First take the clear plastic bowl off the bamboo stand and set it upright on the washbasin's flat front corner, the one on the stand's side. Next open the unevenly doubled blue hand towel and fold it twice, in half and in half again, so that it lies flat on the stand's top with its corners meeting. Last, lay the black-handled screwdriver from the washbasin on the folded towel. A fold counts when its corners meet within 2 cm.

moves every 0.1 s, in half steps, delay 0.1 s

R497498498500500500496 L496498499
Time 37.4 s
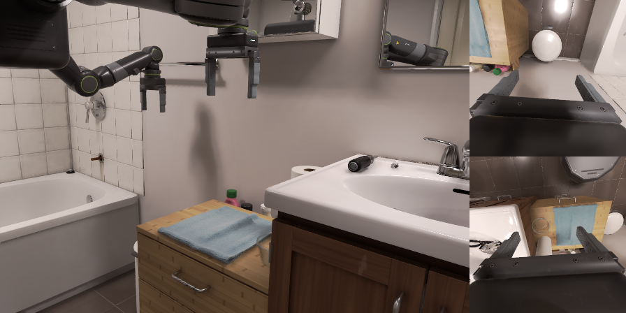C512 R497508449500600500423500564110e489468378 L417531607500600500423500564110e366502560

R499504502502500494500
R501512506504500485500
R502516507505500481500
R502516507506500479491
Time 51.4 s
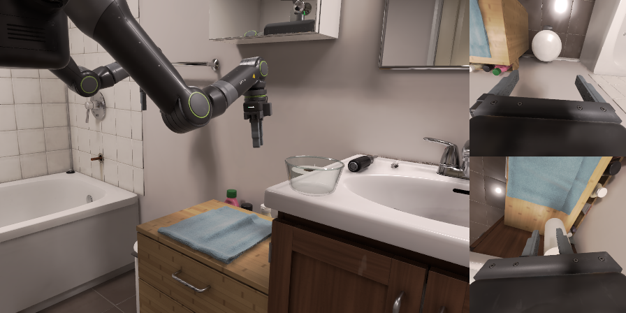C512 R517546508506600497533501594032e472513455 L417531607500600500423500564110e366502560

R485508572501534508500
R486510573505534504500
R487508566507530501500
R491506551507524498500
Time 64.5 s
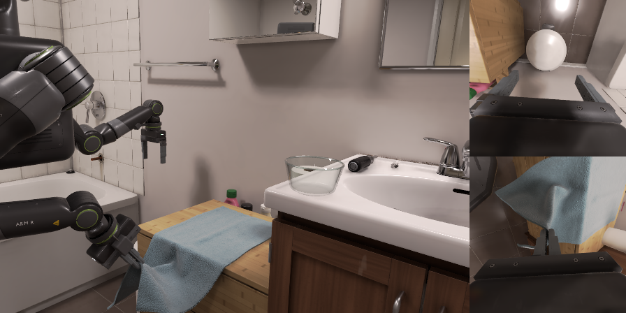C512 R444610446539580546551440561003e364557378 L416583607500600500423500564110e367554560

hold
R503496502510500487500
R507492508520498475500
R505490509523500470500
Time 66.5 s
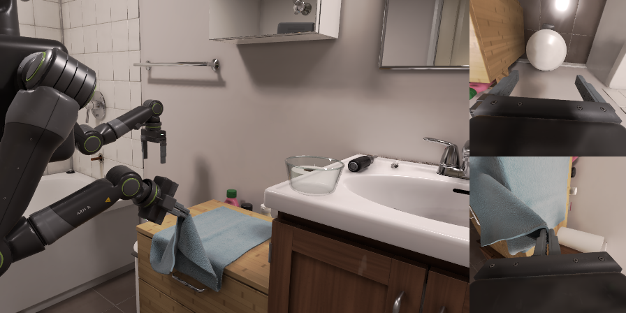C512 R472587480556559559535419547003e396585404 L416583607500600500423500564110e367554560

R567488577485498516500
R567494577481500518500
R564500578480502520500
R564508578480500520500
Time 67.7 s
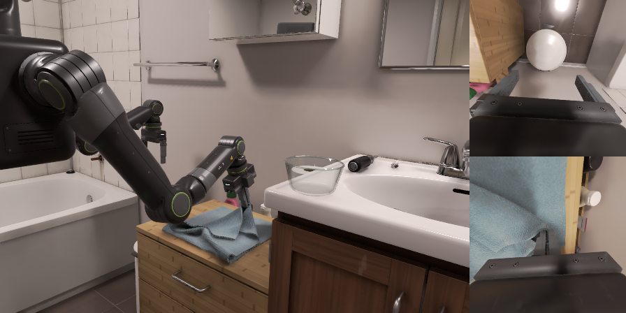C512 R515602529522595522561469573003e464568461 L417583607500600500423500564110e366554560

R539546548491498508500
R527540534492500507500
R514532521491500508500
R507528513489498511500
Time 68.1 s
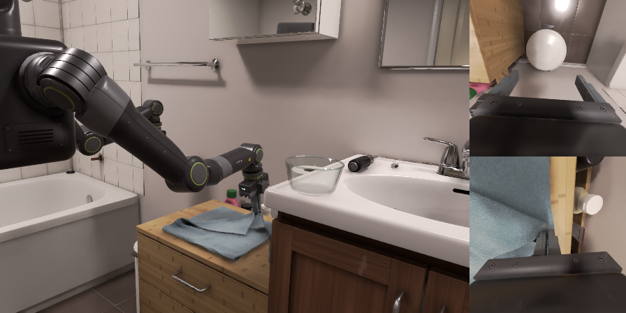C512 R523612539514598514563480575003e470554474 L417583607500600500423500564110e366554560

R504518505490498510500
R498504499496500505500
hold
hold
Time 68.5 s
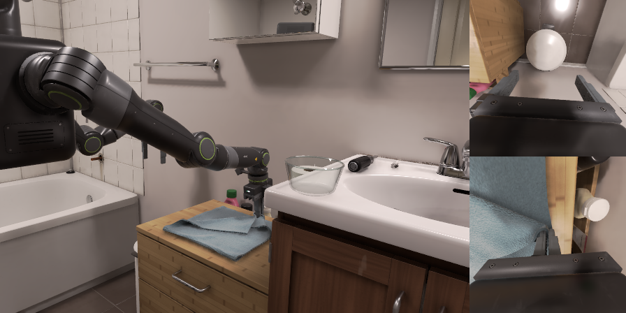C512 R524615540508599509563488576003e473545480 L416583607500600500423500564110e366554560

R496498495
hold
hold
R494496495
R492494494
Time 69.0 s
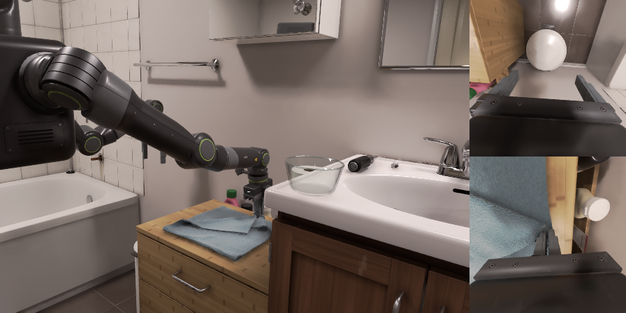C512 R524615540508599509563488576003e472546480 L416583607500600500423500564110e366554560

hold
hold
hold
R497498498500500500519
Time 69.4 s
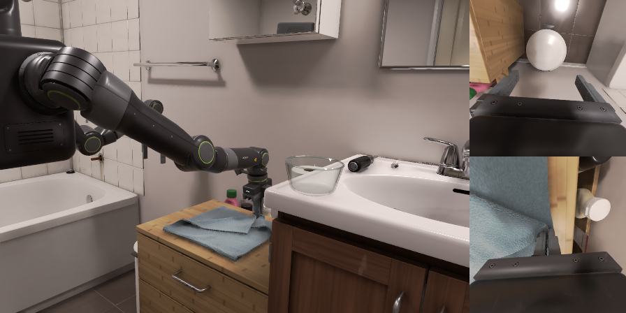C512 R523615540508599509563488576003e472547479 L416583607500600500423500564110e366554560

hold
hold
hold
hold
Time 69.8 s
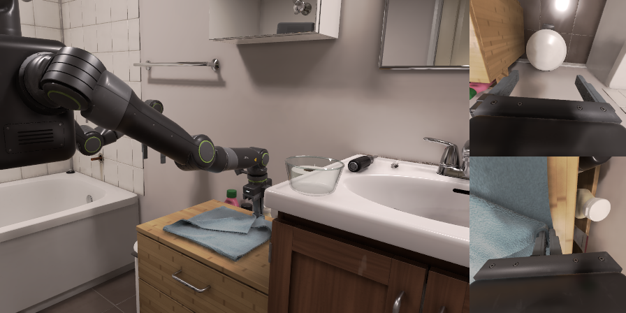C512 R523615540508599509563488576020e472546479 L416583607500600500423500564110e366554560

hold
R496488495
R496472495
R490458490497500500500
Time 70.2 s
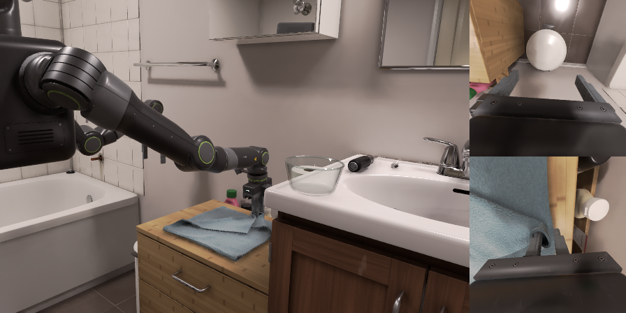C512 R523613540508599509563488576022e472547478 L416583607500600500423500564110e366554560

R478446480494500505500
R459446465491500508500
R441456449489496511500
R432474437487490510505
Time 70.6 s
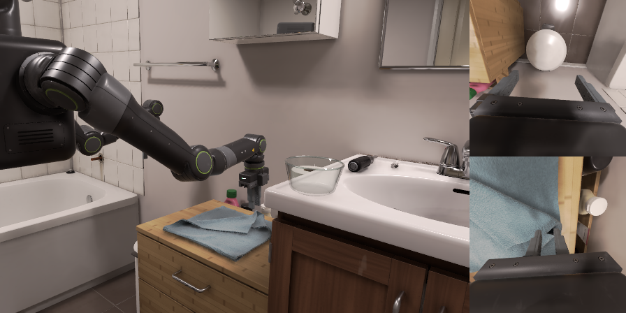C512 R515602533503600503563496578022e470555472 L416583607500600500423500564110e366554560

R433490433492482507500
R436500432499478502508
R439504435502476497500
R449504445504480495507
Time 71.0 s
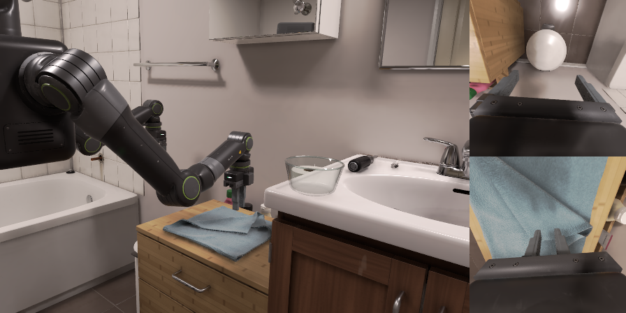C512 R502601519502600502550497586030e462569460 L416583607500600500423500564110e366554560

R462502461504484495500
R476502476505490496500
R489502489
hold
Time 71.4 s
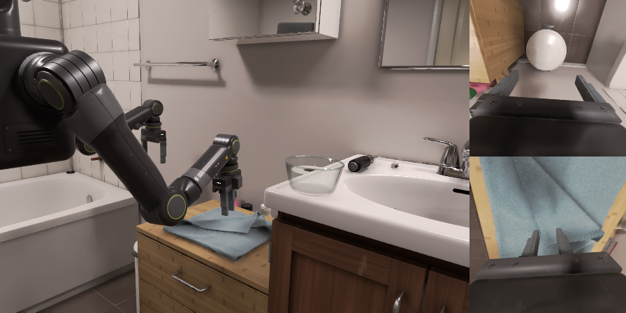C512 R496602513505600506544493590032e457575453 L416583607500600500423500564110e366554560

hold
hold
hold
R502498501
hold
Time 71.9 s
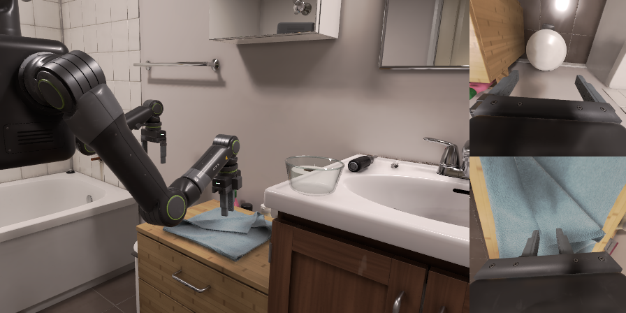C512 R496602513504600505544493590032e457575454 L416583607500600500423500564110e366554560

hold
hold
R515508491497492500500
R531520483496482502500
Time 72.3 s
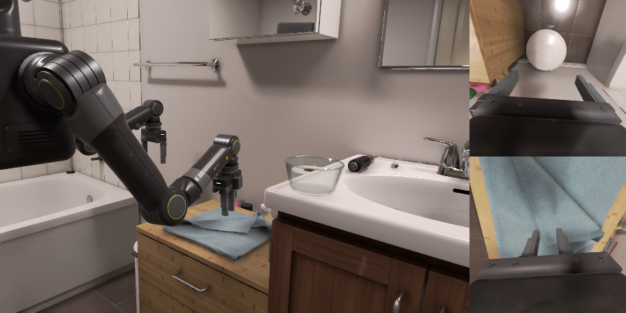C512 R497602513504600505543494590032e458574453 L416583607500600500423500564110e366554560

R544528476495476504500
R551534474494472505500
R539536479495478504500
R521534489496488502500
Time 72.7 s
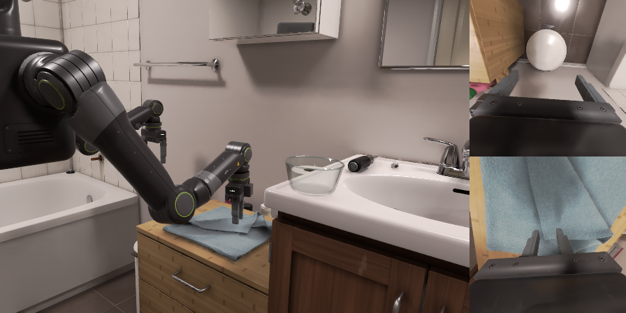C512 R507609508501600501526499597032e465572450 L417583607500600500423500564110e366554560

R506530495
R501526498
R498518499
hold
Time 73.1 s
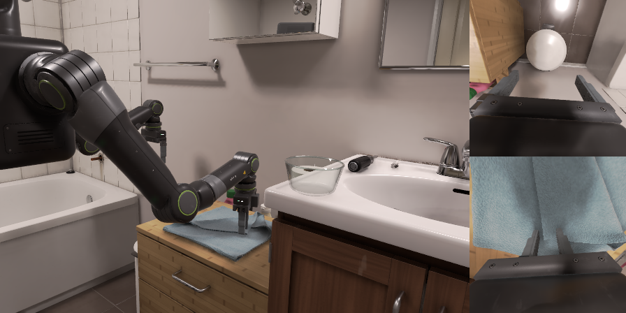C512 R509616508500600499523501597032e464572450 L416583607500600500423500564110e366554560

hold
R498498499501500498490
hold
R498500499500500500500
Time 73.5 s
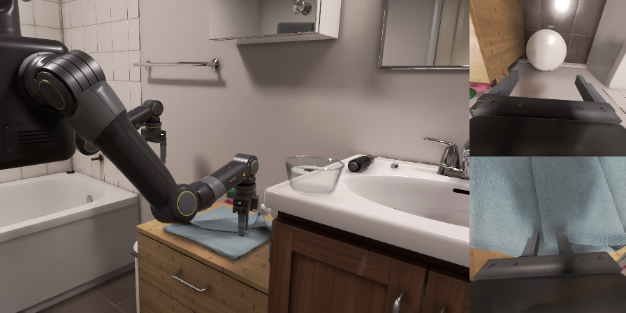C512 R509616508500600500523500597032e464572450 L416583607500600500423500564110e366554560

hold
R500498500500500500490
R500498503
R501498506
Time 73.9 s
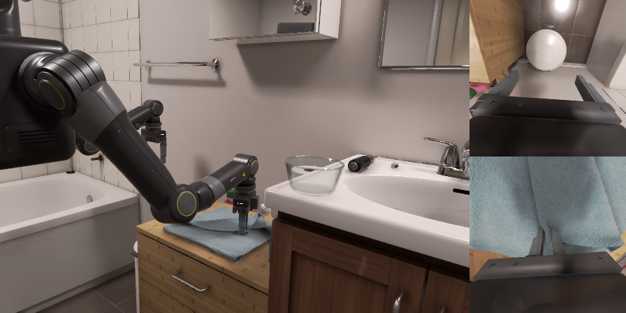C512 R509616508500600500523500597012e464572451 L416583607500600500423500564110e366554560

R501498508
R501498508500500500494
R498498506500500500494
R499496502
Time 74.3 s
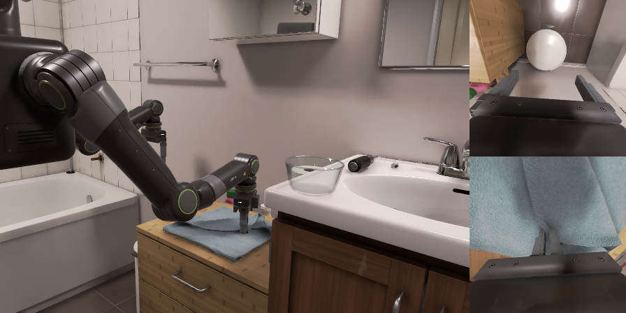C512 R509616510500600500523500597007e464571452 L417583607500600500423500564110e366554560

R498492499
R498490499
R498492499
R499490502500498500500
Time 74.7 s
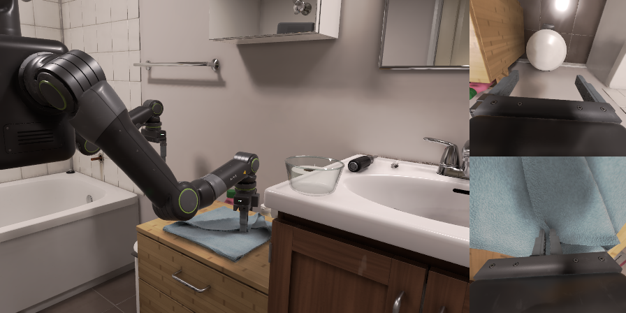C512 R509615510500600500523500597007e465571452 L417583607500600500423500564110e366554560

R498478506500494500500
R499464512500490500500
R500458513500486500500
R500460510500486500500
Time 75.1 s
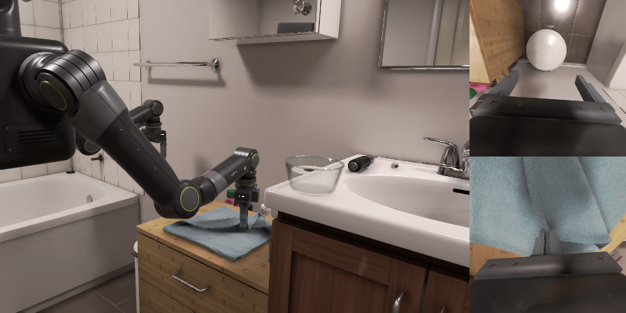C512 R509609512500600500517500599007e466569455 L416583607500600500423500564110e366554560

R498476506
R499490502
R498498499
hold
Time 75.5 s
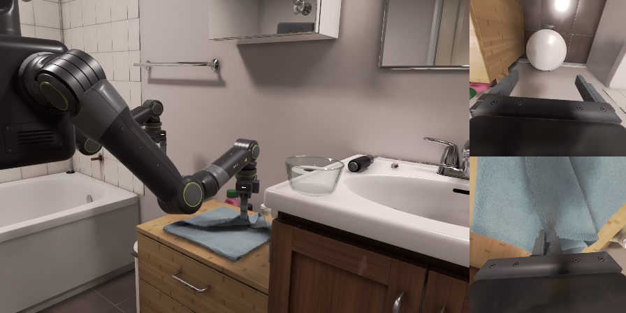C512 R509605513500600500512500599007e467568456 L416583607500600500423500564110e366554560

hold
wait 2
R491492515500492500500
R482482536500482500500
R473472560500474500500
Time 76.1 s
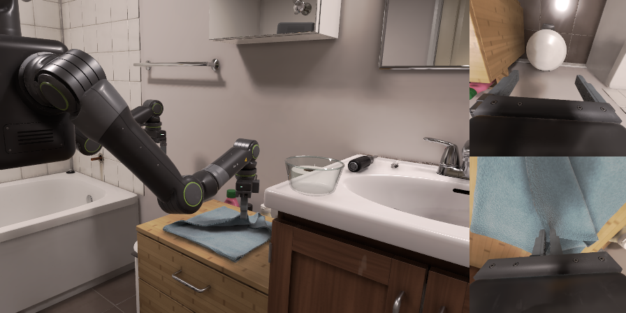C512 R508604515500600500508500600007e466567459 L417583607500600500423500564110e366554560

R465466574500468500500
R462466582500464500500
R463472580500462500500
R467484568500464500500
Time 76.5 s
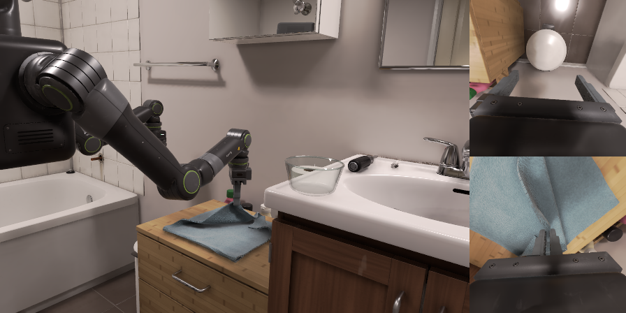C512 R501598532500600500483500599007e462560474 L416583607500600500423500564110e366554560

R473496555501466498500
R476506550501464498500
R478514548500464500500
R478518548500464500500
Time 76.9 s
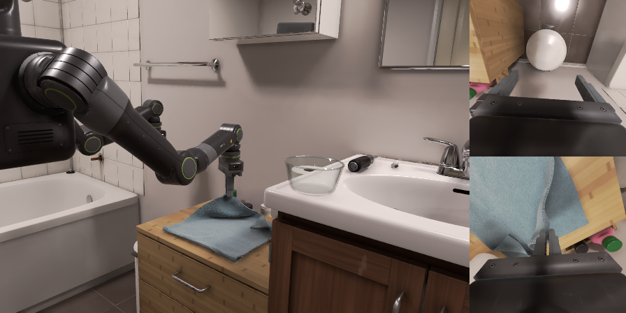C512 R495598545500600500457500590004e459554483 L416583607500600500423500564110e366554560

R479520547501462498500
R482524546503462500500
R488528541504464498500
R497538536509472495500
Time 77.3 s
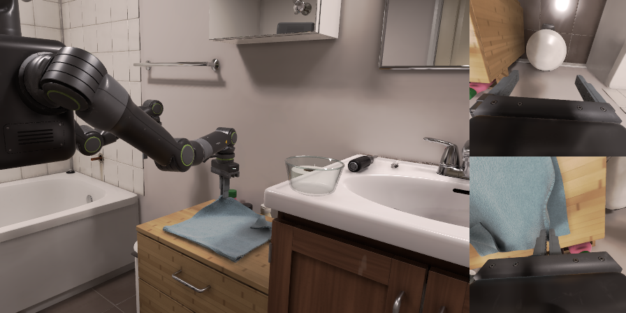C512 R492604556500600500433500574004e457546491 L416583607500600500423500564110e366554560

R505546529513478493500
R511546521515484491500
R512536514515488491500
R506518505509492495500
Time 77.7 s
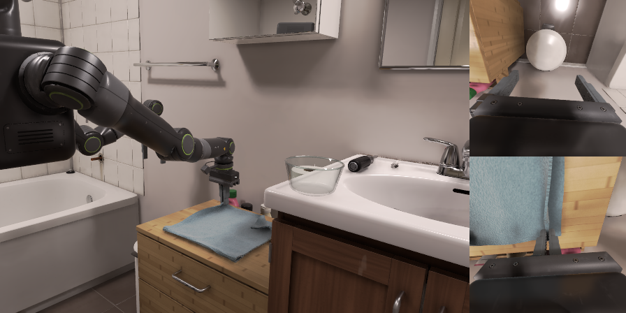C512 R493614563506599509422499563004e457543494 L416583607500600500423500564110e366554560

hold
hold
hold
hold
hold
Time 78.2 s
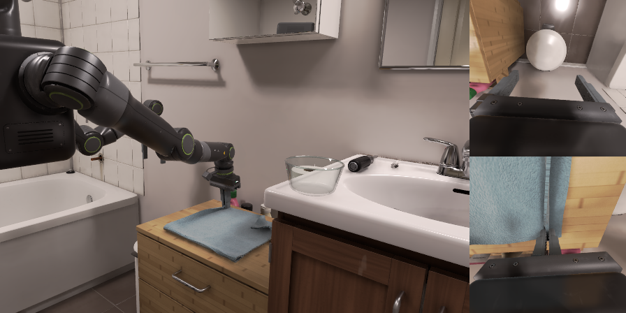C512 R494615563507599512421498561004e457543493 L416583607500600500423500564110e366554560

R498496493500500500520
hold
hold
hold
hold
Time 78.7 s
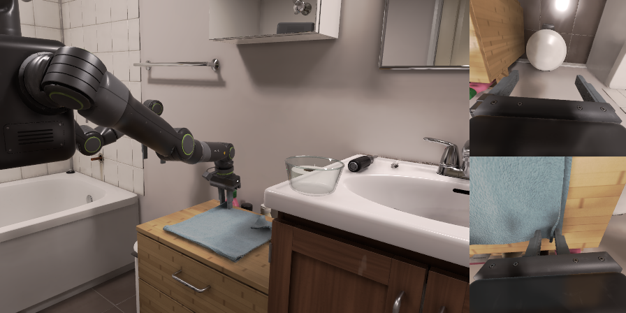C512 R494615563507599512421498561024e457543493 L416583607500600500423500564110e366554560

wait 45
R498488496
R498472496
R502454484
R508442463497500500500
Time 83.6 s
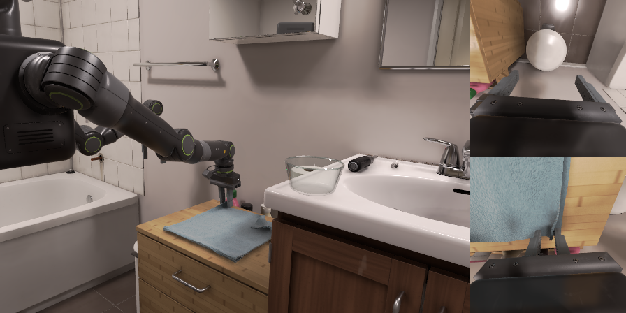C512 R494612563507599512421498561024e457547491 L416583607500600500423500564110e366554560

R520444442493498502500
R531456425489498504500
R538470415489498504503
R546484414492496504500
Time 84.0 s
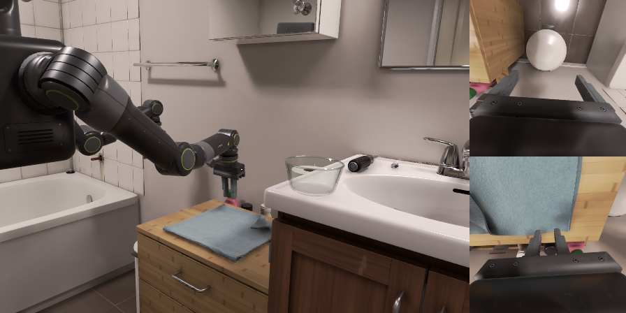C512 R499601550505600507420500560024e461554482 L416583607500600500423500564110e366554560

R552494416495496504504
R554500418495498504500
R553502422495498504503
R549502427495498504500
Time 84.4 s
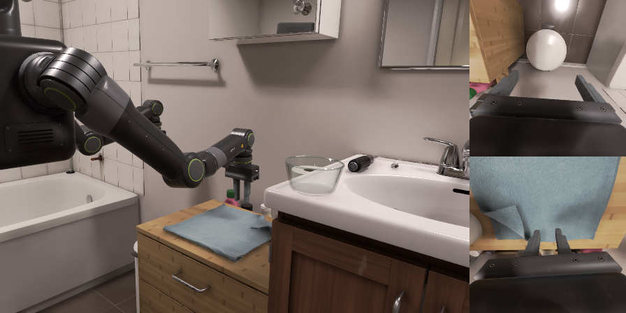C512 R511600533502600503419500558031e469558470 L416583607500600500423500564110e366554560

R541502438496498502500
R530500455498498503500
R518498474
R506498489
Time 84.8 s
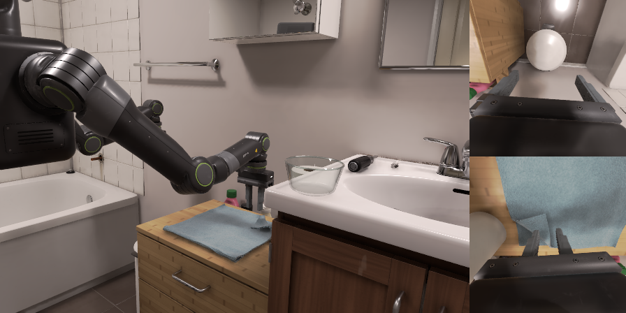C512 R519601521500600500418500557031e474558464 L416583607500600500423500564110e366554560

hold
hold
hold
R496512499500492500503
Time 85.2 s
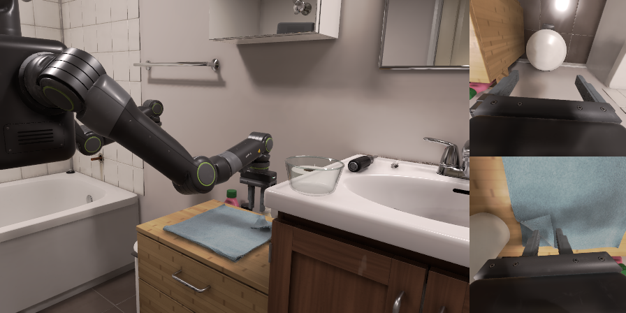C512 R520601520500600500418500557031e474558464 L416583607500600500423500564110e366554560

R496528499500484500505
R497538500500482500500
R496540502501482498500
R494536501501488498500
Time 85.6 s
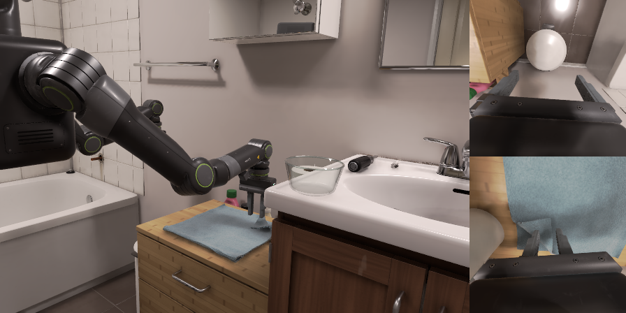C512 R519609521500600500411500546036e472559464 L417583607500600500423500564110e366554560

R496530499
R498526499
R498522499
R500512497
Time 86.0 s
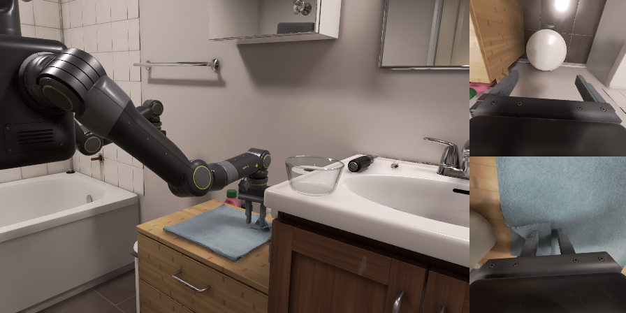C512 R519615521500600500411500545036e471560464 L417583607500600500423500564110e366554560

hold
R498498499
R498498499500500500489
hold
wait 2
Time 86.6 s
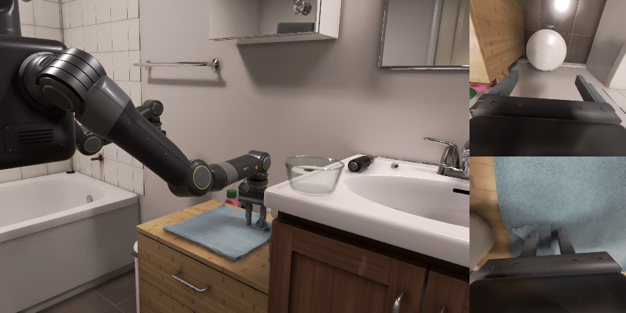C512 R519616521500600500410500545036e471560464 L416583607500600500423500564110e366554560

hold
R498498499500500500497
hold
hold
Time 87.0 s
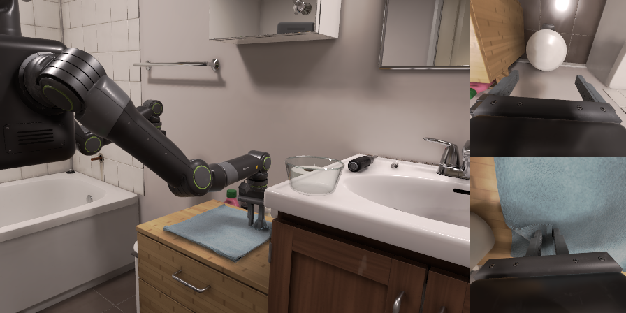C512 R519616521500600500411500545022e471560464 L416583607500600500423500564110e366554560

R498498499500500500490
R502498497
R506498495
R508498493
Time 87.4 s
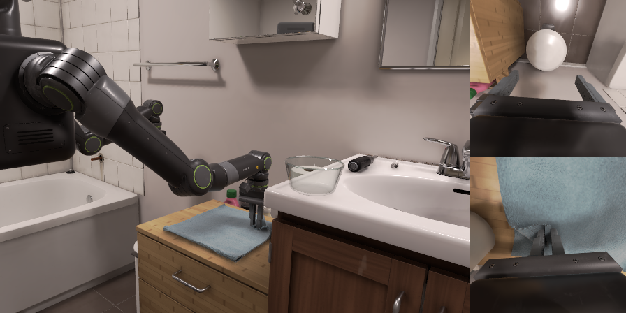C512 R520616520500600500410500545012e472559464 L416583607500600500423500564110e366554560

R509498492500500500494
R505498494500500500494
R501496496
R498492499
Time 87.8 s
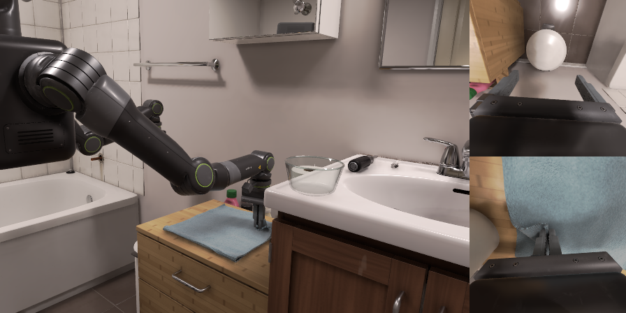C512 R522615520500600500411500545005e473558464 L416583607500600500423500564110e366554560

R498490499
R498492499
R498492499
R504482501498492496500
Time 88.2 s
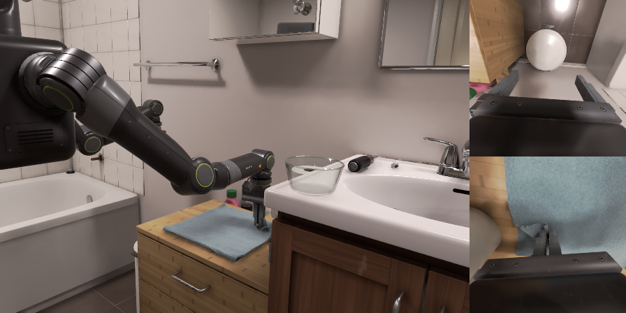C512 R522614519500600500411500545005e473558464 L417583607500600500423500564110e366554560

R509472505496484495500
R511468506495482496500
R509470505495484496500
R504482501498490496500
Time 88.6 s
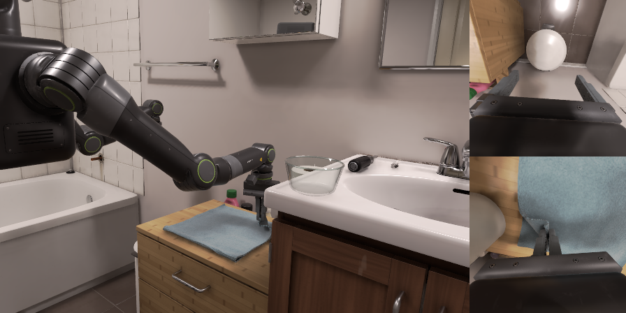C512 R524608521503600497406504533005e474555466 L417583607500600500423500564110e366554560

hold
R498498499
hold
hold
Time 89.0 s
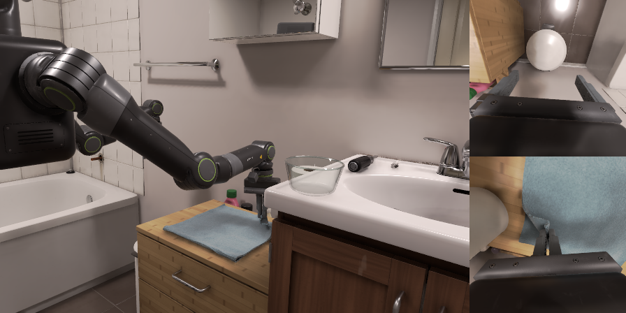C512 R525608521504600497405505532005e474555466 L416583607500600500423500564110e366554560

hold
R507494501496488495500
R519492502492478491500
R524490506491474488500
R524494506491472488500
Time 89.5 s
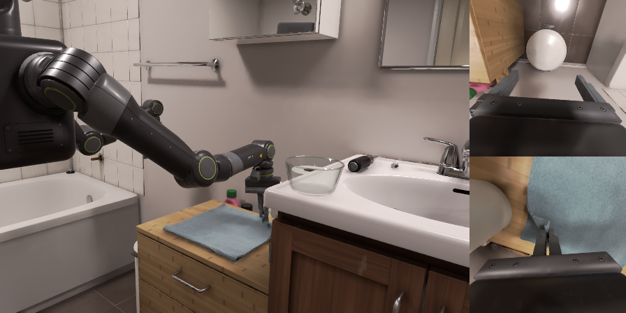C512 R528607521509599494403510522005e475553469 L416583607500600500423500564110e366554560

R524500506491470488500
R525506504490470490500
R525512504489470491500
R522516504491470493500
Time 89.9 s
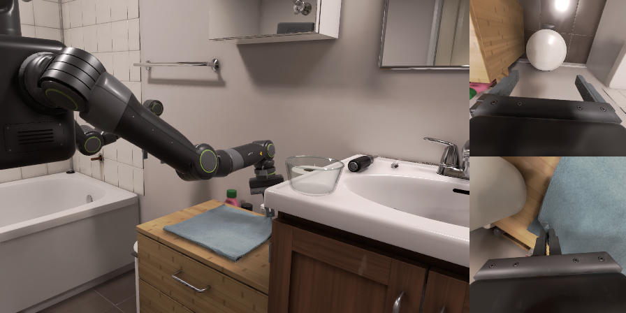C512 R533608523518598490402518498005e475549474 L416583607500600500423500564110e366554560

R520518503491472493500
R516516502493476492500
R507506501496486495500
hold
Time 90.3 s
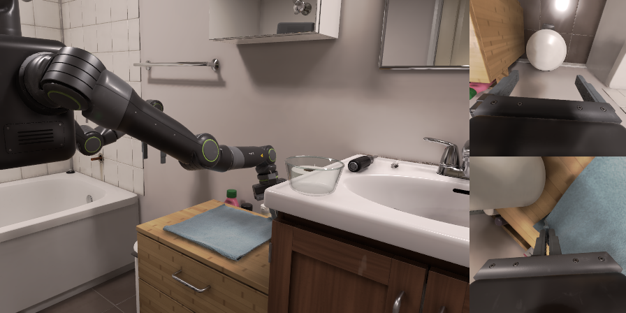C512 R538612524525596488405522478005e475545478 L416583607500600500423500564110e366554560

hold
hold
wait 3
R495494496
hold
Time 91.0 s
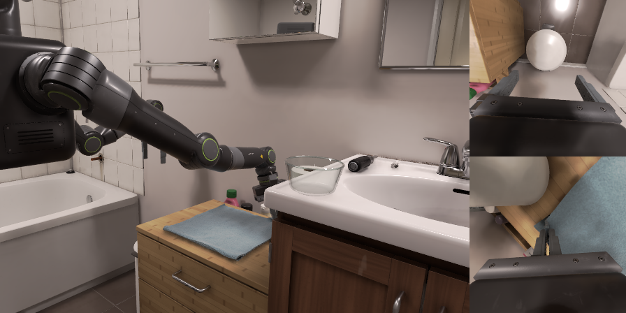C512 R538612524526596488405523478005e475545477 L416583607500600500423500564110e366554560

hold
R496498495
hold
R495496496500500500521
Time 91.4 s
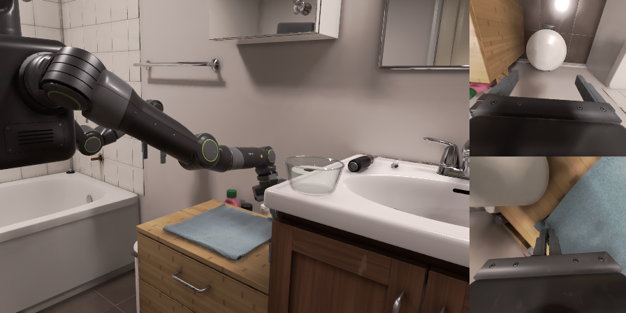C512 R538612524526596488405523478005e475545477 L416583607500600500423500564110e366554560

R495496496
hold
hold
hold
hold
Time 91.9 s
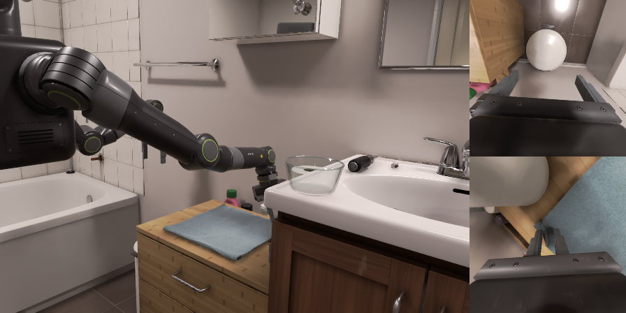C512 R538612524526596487405523478026e475545477 L416583607500600500423500564110e366554560

R495486496
R495466496
R482456504502506501500
R457462517504516501500
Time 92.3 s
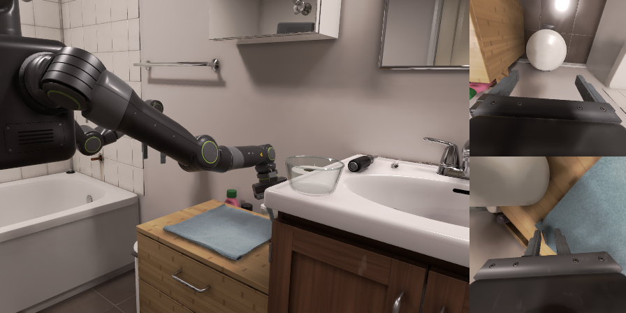C512 R538608524526596487405523478026e475547476 L417583607500600500423500564110e366554560

R434474530506526502503
R422486535508534503500
R415492541508536503505
R412496541508536503500
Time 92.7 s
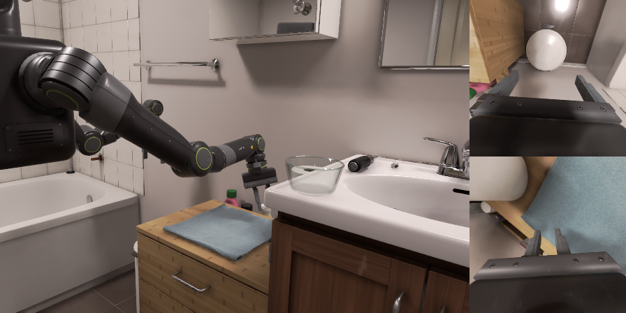C512 R523603531521597488402521500028e467552479 L416583607500600500423500564110e366554560

R414496539509536502500
R414494539509536502500
R414494539508536503503
R415496541509536505500
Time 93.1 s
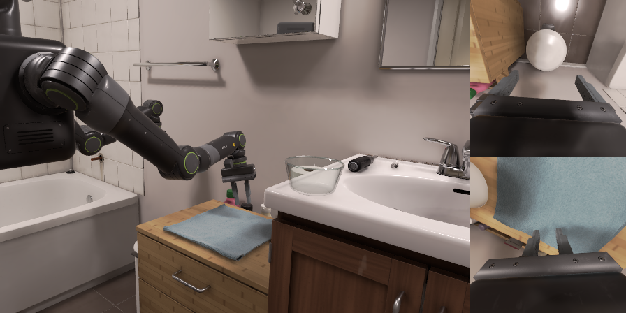C512 R504602541516598488406519528034e458554484 L416583607500600500423500564110e366554560

R415496541509536505500
R415494541508536503500
R426494536508532503500
R443496524506524502500
